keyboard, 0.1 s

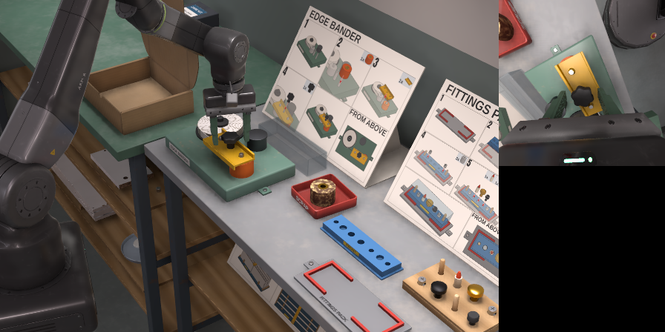R -61 991 1611, 0 100 0, -98 0 -19, 60. Base. Camera 1095, -1 55 83, 100 2 0

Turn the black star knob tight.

-
